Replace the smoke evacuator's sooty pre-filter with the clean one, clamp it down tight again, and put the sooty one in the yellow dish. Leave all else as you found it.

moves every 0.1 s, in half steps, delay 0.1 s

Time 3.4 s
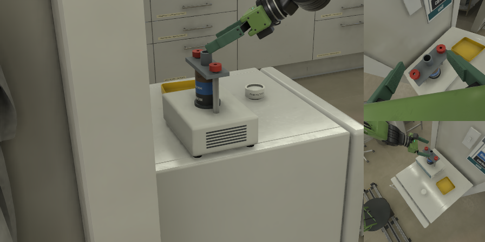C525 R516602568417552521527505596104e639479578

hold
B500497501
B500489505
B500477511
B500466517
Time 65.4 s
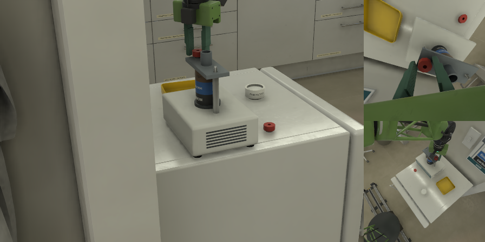C525 R508617584500600500571500429037e602500624

R500500500500582500500
R500500500500582500500
R500500500500580500500
R500500500500580500500
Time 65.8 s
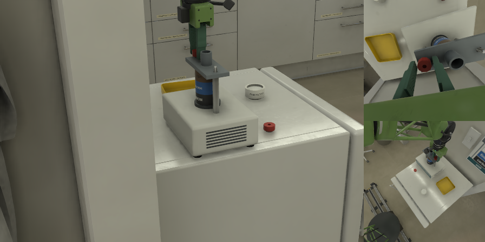C525 R508617584500600500525500403037e602500624

R500500500500582500500
R500500500500582500500
R500500500500582500500
R500500500500580500500
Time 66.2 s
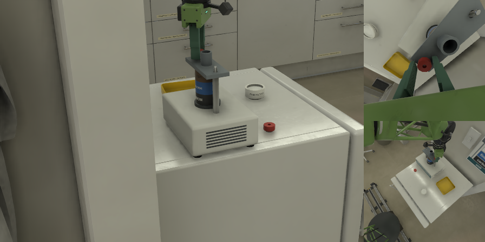C525 R508617584500600500465500406037e602500624

R500500500500580500500
R500500500500582500500
R500500500500582500500
R500500500500582500500
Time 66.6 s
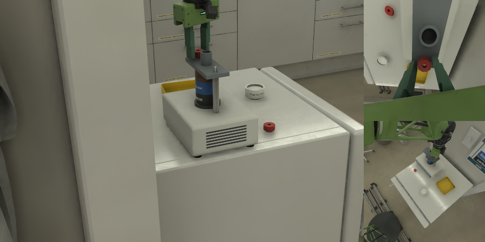C525 R508617584500600500414500449037e601500624

R500500500500580500500
R500500500500580500500
R500500500500582500500
R500500500500582500500
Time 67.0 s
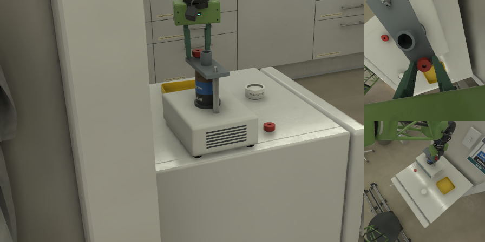C525 R508617584500600500400500506037e601500624

R500500500500582500500
R500500500500568500500
R500500500500538500500
hold
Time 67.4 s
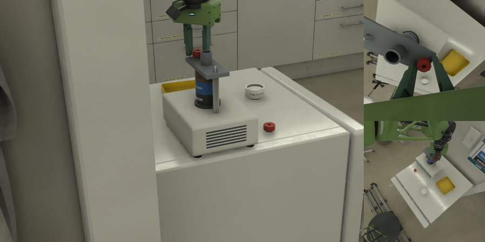C525 R508617584500600500417500556037e601500624

hold
R500498500500498500480
hold
R500500500
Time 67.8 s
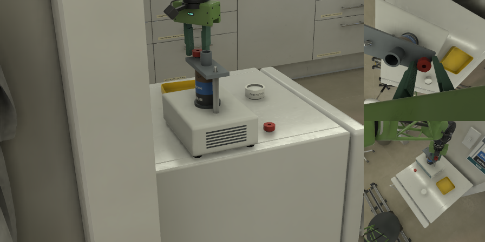C525 R508617584500600500418500557034e601500624

hold
hold
hold
R500500500500488500500
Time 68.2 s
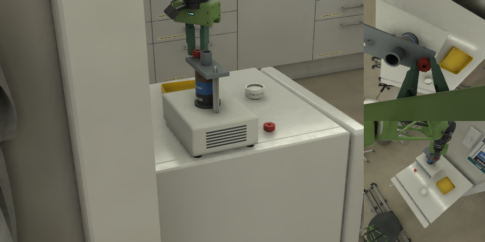C525 R508617584500600500418501557026e601500624

R500500500500458500500
R500500500500430500500
R500500500500420500500
R500500500500418500500
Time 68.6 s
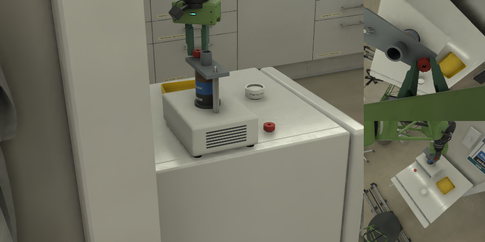C525 R508617584500600500403500525026e601500624

R500500500500418500500
R500500500500418500500
R500500500498418501500
R500500500498418501500
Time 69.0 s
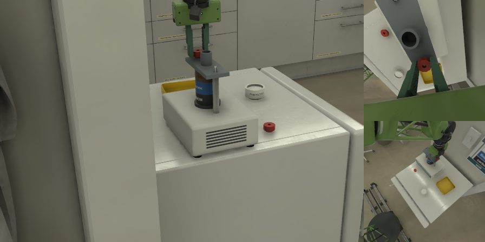C525 R508617584500600500406500465026e601500624

R500500500498420501500
R500500500498420501500
R500500500498418501500
R500500500498418501500
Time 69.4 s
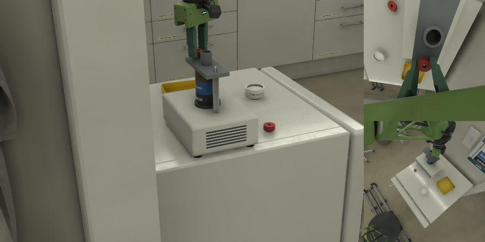C525 R508617584500600500442500418026e601500624

R500500500498418501500
R500500500498418501500
R500500500498420501500
R500500500498420501500
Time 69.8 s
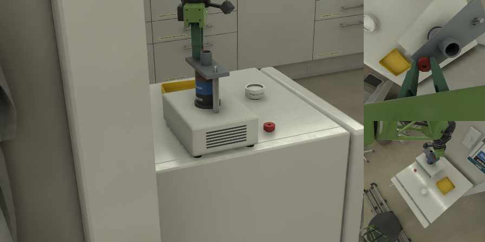C525 R508617584500600500499500400026e602500624

R500500500498418501500
R500500500499418498500
R500500500499418498500
R500500500499418498500
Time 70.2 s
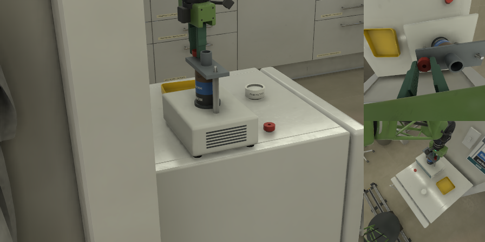C525 R508617584500600500556501417026e602500624

R501500502499418498500
R501500502499420498500
R501500502499420498500
R501500502499418498500
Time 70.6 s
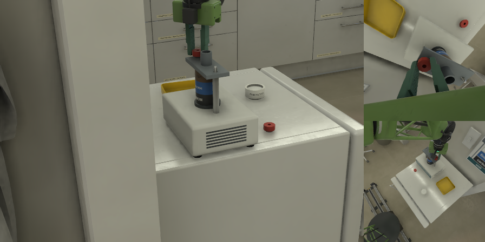C525 R508617584500600500590501457026e602499624

R501500502499418498500
R501500502499418498500
R501500502499418498500
R501500502499420498500
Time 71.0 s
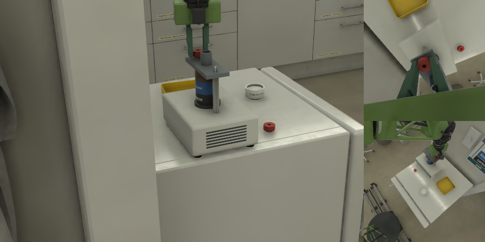C525 R508617584499600500599501516026e602499624

R501500502499420498500
R501500502500418500500
R501500502502418499500
R501500502502418499500
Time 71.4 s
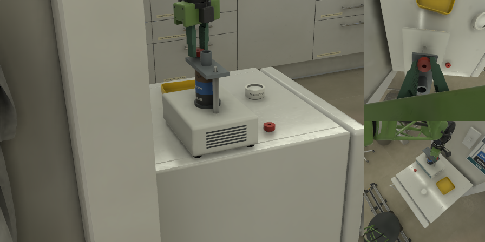C525 R508617584500600499567501574026e602499624

R499500502502418499500
R499500502502418499500
R499500502502420499500
R499500502502422499500
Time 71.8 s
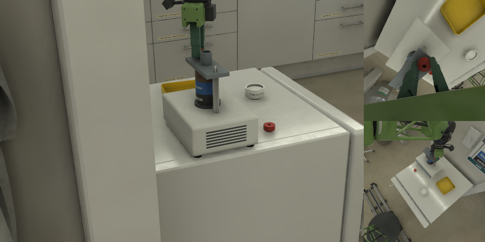C525 R508617584500600499520501598026e602499624

R498500501500448500500
hold
hold
hold
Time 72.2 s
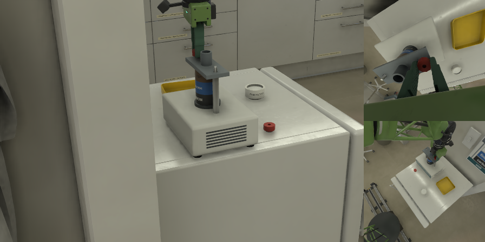C525 R508617584500600499483501598026e602500624

R500500500500500500500
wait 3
R500500500500500500510
hold
hold
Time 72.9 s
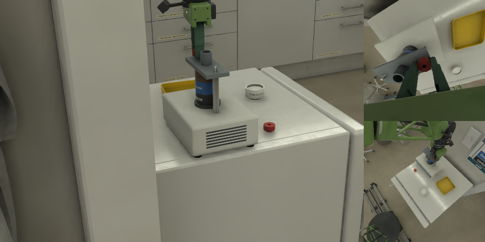C525 R508617584500600499482501598037e602499624

hold
R500500500500510500500
R500500500502538499500
R500500500502564499500
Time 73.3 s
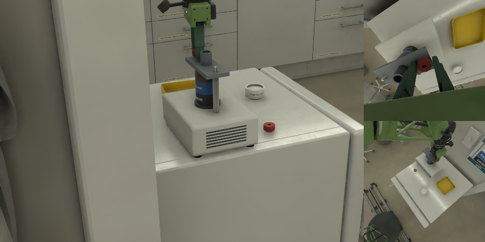C525 R508617584500600500494500600037e602500624

R500500500500576500500
R500500500500578500500
R500500500500580500500
R500500500500582500500
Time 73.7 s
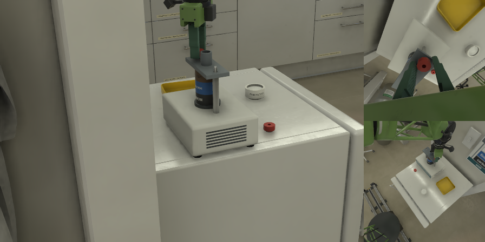C525 R508617584500600500543500590037e602500624

R500500500500582500500
R500500500500580500500
R500500500500580500500
R500498500500582500500
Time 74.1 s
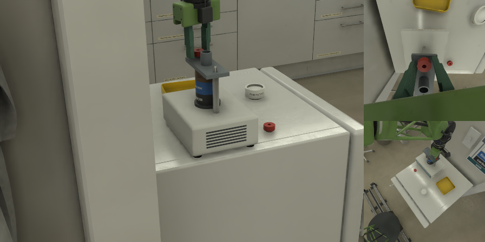C525 R508617584500600500590500544037e602499624

R500500500500582500500
R500502500500582500500
R500500500500580500500
R500500500500580500500
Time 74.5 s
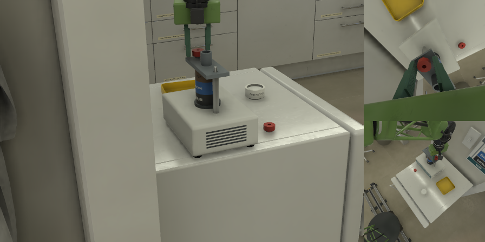C525 R508617584500600500600500492037e602499624

R500500500499582498500
R500500500499582498500
R500500500500582500500
R500500500500580500500
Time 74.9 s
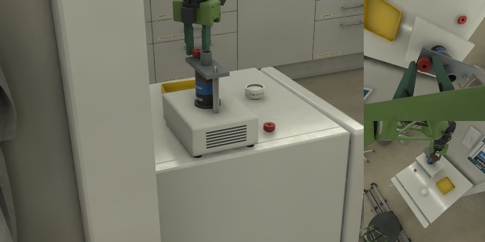C525 R508617584500600500577500437037e602500624

R500500500500580500500
R498500501500582500500
R500500500500582500500
R500500500500582500500
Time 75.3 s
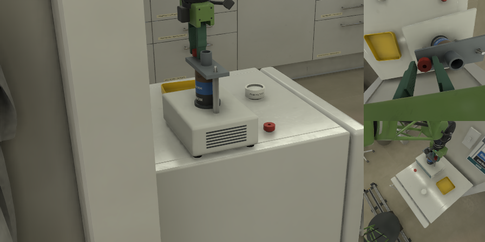C525 R508617584500600500520500402037e602499624

R500500500500582500500
R500500500500580500500
R500500500500580500500
R500500500500582500500
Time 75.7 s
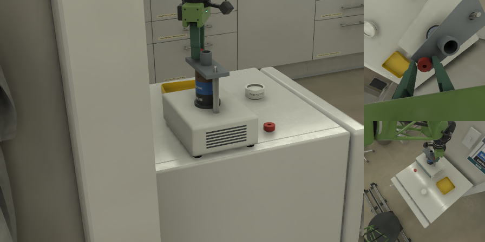C525 R508617584500600500461500408037e602499624

R500500500500582500500
R500500500500580500500
R500500500500580500500
R500500500500582500500
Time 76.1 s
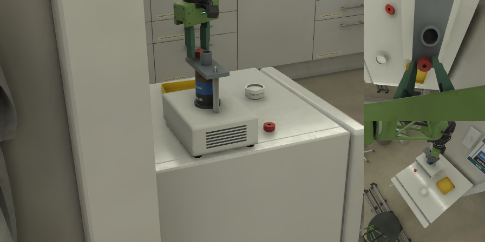C525 R508617584500600500420500440037e602499624

R500500500500582500500
R500500500500582500500
R499500498500582500500
R500500500500580500500
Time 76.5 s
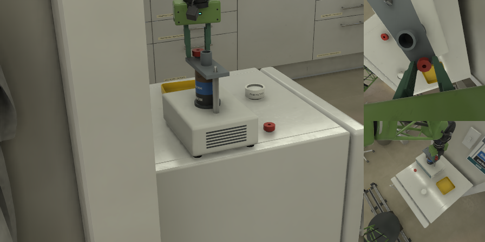C525 R508617584500600500400500504037e602500624

R500500500500580500500
R500500500500582500500
R500498500500560500500
R500500500500528500500
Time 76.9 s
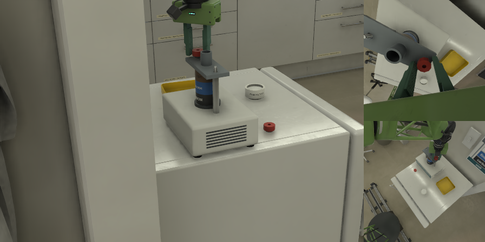C525 R508617584500600500415500552037e602500624

hold
R500500500500500500480
hold
hold
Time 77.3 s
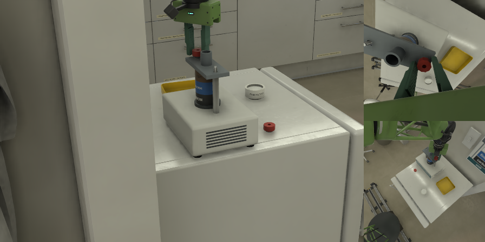C525 R508617584500600500418500558029e602500624

R500500500
hold
R500500500500478500500
R500500500500446500500
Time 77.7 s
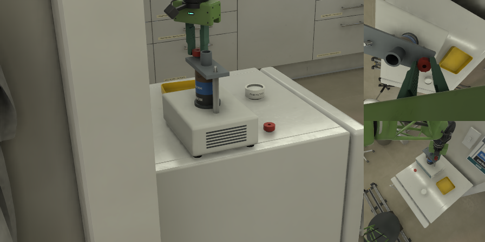C525 R508617584500600500417500556026e602500624

R500500500500426500500
R500500500500420500500
R500500500500418500500
R500500500500418500500
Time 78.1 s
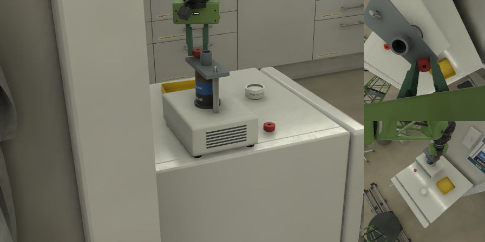C525 R508617584500600500400500498026e602500624

R500500500500418500500
R500500500500418500500
R500500500500418500500
R500500500500420500500
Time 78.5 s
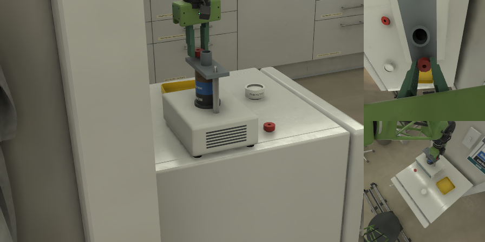C525 R508617584500600500415500448026e602499624

R500500500500420500500
R500500500500418500500
R500500500500418500500
R500500500500418500500
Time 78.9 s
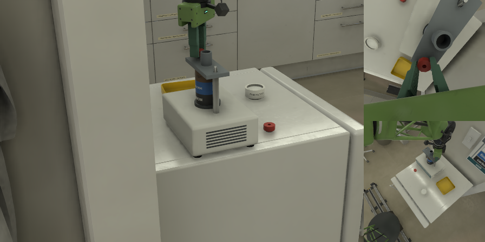C525 R508617584500600500466500406026e602499624

R500500500500418500500
R500500500500420500500
R500500500500420500500
R500500500500418500500
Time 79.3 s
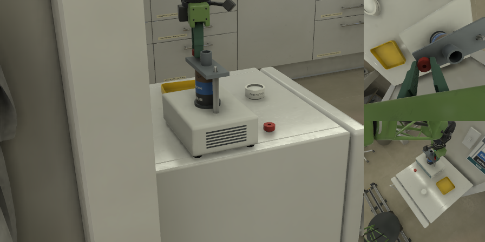C525 R508617584500600500518500402026e602499624

R500500500500418500500
R500500500500418500500
R500500500500418500500
R500500500500418500500
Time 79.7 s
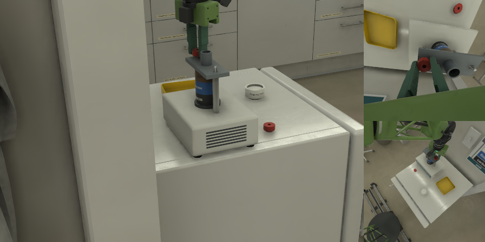C525 R508617584500600500576500435026e602499624

R500500500500420500500
R500500500500420500500
R500500500500418500500
R500500500500418500500
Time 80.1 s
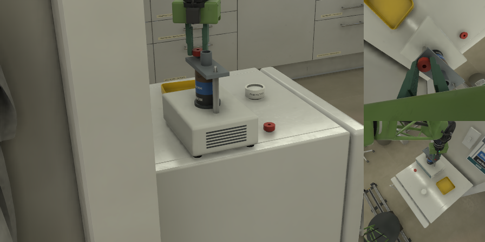C525 R508617584500600500598500482026e602499624

R500500500500418500500
R500500500500418500500
R500500500500420500500
R500500500500420500500
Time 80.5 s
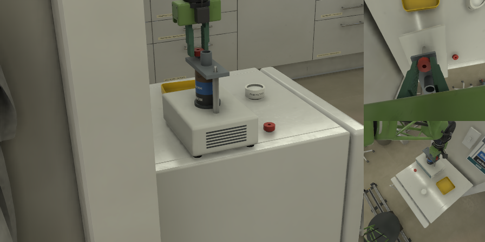C525 R508617584500600500588500548026e602500624

R500500500500418500500
R500500500500418500500
R500500500500418500500
R500500500500418500500
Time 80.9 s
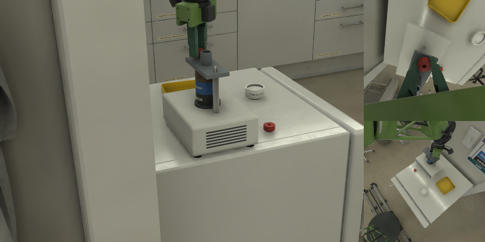C525 R508617584500600500545500589026e602500624

R500500500500418500500
R500500500500420500500
R500500500500430500500
R500500500500458500500
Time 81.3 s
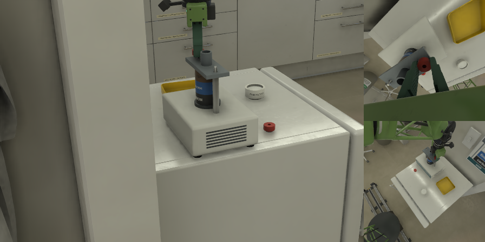C525 R508617584500600500489500599026e602500624

hold
hold
R500500500500500500510
hold
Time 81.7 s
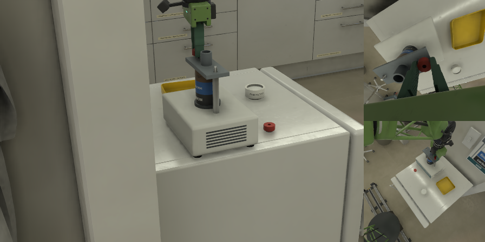C525 R508617584500600500483500599026e602500624

hold
hold
R500500500500502500500
R500500500500524500500
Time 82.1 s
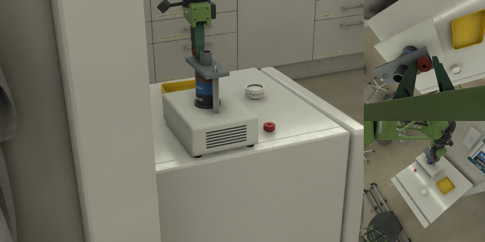C525 R508617584500600500483500599037e602500624

R500500500500556500500
R500500500500576500500
R500500500500582500500
R500500500500582500500
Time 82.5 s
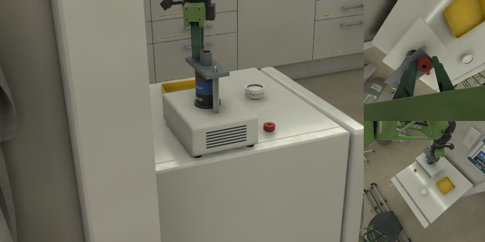C525 R508617584500600500532500595037e602500624

R500500500500580500500
R500500500500580500500
R500500500500582500500
R500500500500582500500
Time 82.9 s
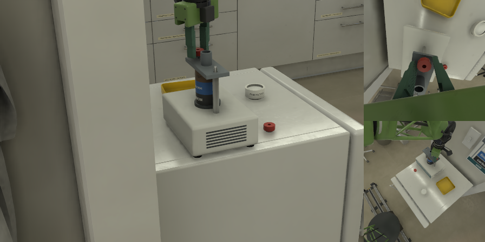C525 R508617584500600500580500560037e602499624

R500500500500582500500
R500500500500582500500
R500500500500580500500
R500500500500580500500
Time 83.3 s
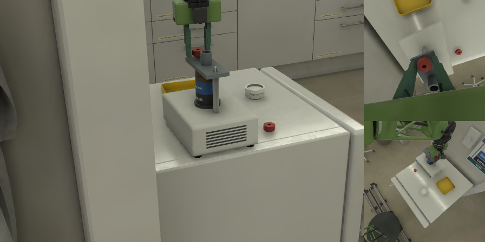C525 R508617584500600500599500511037e602499624

R500500500500582500500
R500500500500582500500
R500500500500580500500
R500500500500580500500
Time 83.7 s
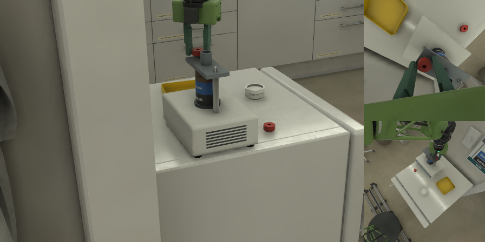C525 R508617584500600500588500453037e602499624

R500500500500582500500
R500500500499582498500
R500500500499582498500
R500500500500582500500
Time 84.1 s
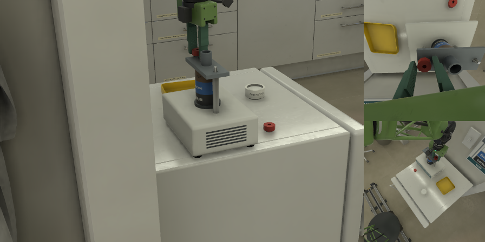C525 R508617584500600500546500411037e602499624

R500500500500580500500
R500498500500580500500
R500500500500582500500
R500500500500582500500
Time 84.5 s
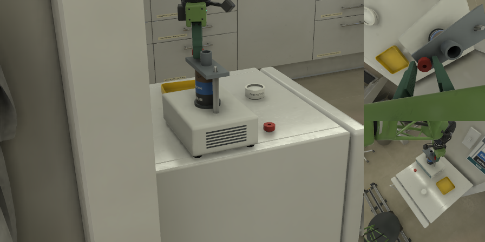C525 R508617584500600500480500402037e602499624

R500500500500582500500
R500500500500580500500
R500500500500580500500
R500500500500582500500
